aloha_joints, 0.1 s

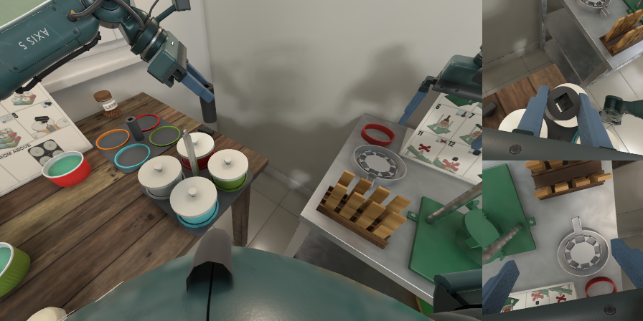R joints 98 83 -77 107 -83 110 -109, 370 -430 248, 0 0 -100, 70 71 0, 110. L joints 90 31 -72 85 -71 73 -32, 520 21 274, 5 -64 -76, -100 -7 0, 33. Torso joints 325. Base. Camera 108 -9 492, 67 -7 -74, -11 -99 0
[1.566, 0.548, -1.265, 1.492, -1.235, 1.272, -0.563, 0.30, 1.713, 1.443, -1.347, 1.869, -1.443, 1.916, -1.910, 1.00, 0.325, 0.000, 0.000, 0.000]

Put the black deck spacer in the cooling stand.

[1.586, 0.685, -1.230, 1.633, -1.195, 1.305, -0.514, 0.22, 1.705, 1.447, -1.352, 1.876, -1.448, 1.904, -1.910, 1.00, 0.329, 0.000, 0.000, 0.000]
